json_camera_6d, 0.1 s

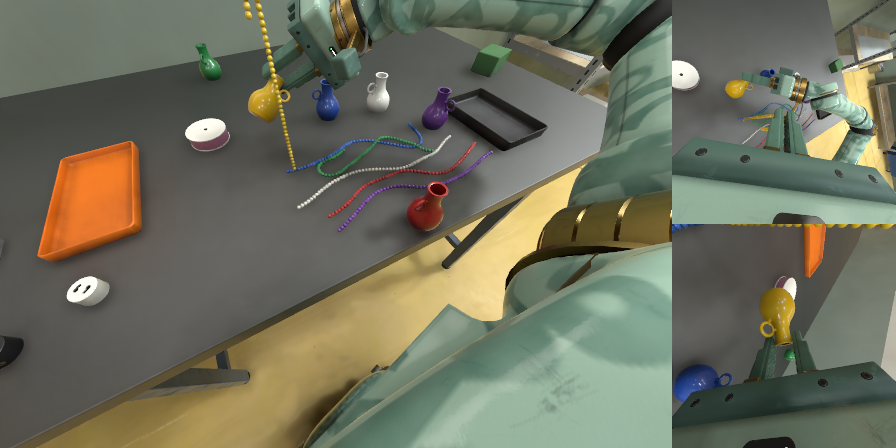R -95 -239 366, -85 18 50, -53 -18 -83, 24. L -84 -246 152, 39 -7 92, 90 -19 -40, 4. Camera 275, 0 -55 -83
{"right": {"position": [-0.095, -0.239, 0.366], "rotation": [0.062, 0.967, -0.248, -0.525, -0.180, -0.832], "gripper": 0.024}, "left": {"position": [-0.084, -0.246, 0.152], "rotation": [-0.201, -0.980, 0.008, 0.898, -0.188, -0.397], "gripper": 0.004}}

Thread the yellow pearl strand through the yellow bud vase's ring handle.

{"right": {"position": [-0.098, -0.210, 0.355], "rotation": [0.028, 0.937, -0.347, -0.507, -0.286, -0.813], "gripper": 0.000}, "left": {"position": [-0.084, -0.264, 0.126], "rotation": [-0.202, -0.979, 0.008, 0.899, -0.189, -0.396], "gripper": 0.000}}
